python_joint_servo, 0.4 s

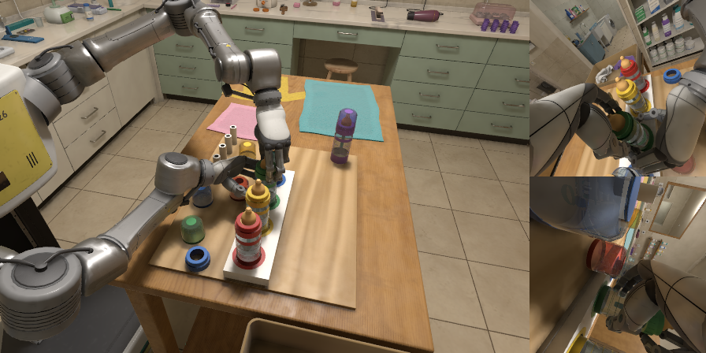R joints 79 16 -87 94 0 -52 18, 664 237 931, 92 2 -39, -3 100 0, 48, tips 13 18 134, 25 82 136, 6 82 135, -11 81 131. L joints 99 74 -92 105 111 -45 -7, 671 240 1006, -1 1 -100, -61 80 1, 58, tips 13 -14 134, 25 -88 136, 7 -87 136, -11 -44 71. Torso joints 626. Base. Camera 858 -357 1499, -24 73 -64, 94 33 2
right.servo_j([1.379, 0.272, -1.525, 1.640, 0.004, -0.912, 0.306])
right.gripper.move(0.048)
right.move_thumb(0.013, 0.018, 0.134)
right.move_index(0.025, 0.082, 0.136)
right.move_middle(0.006, 0.082, 0.135)
right.move_ring(-0.011, 0.081, 0.131)
left.servo_j([1.730, 1.289, -1.613, 1.834, 1.942, -0.782, -0.116])
left.gripper.move(0.058)
left.move_thumb(0.013, -0.014, 0.134)
left.move_index(0.025, -0.088, 0.136)
left.move_middle(0.007, -0.087, 0.136)
left.move_ring(-0.011, -0.044, 0.071)
torso.move(0.626)
base.move(0.000, 0.000, 0.000)

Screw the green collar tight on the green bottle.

right.servo_j([1.380, 0.272, -1.525, 1.639, 0.006, -0.911, 0.306])
right.gripper.move(0.033)
right.move_thumb(0.010, 0.042, 0.129)
right.move_index(0.024, 0.070, 0.133)
right.move_middle(0.006, 0.073, 0.132)
right.move_ring(-0.011, 0.078, 0.131)
left.servo_j([1.853, 1.300, -1.839, 2.058, 1.247, -0.813, 1.086])
left.gripper.move(0.057)
left.move_thumb(0.012, -0.014, 0.134)
left.move_ring(-0.011, -0.044, 0.070)
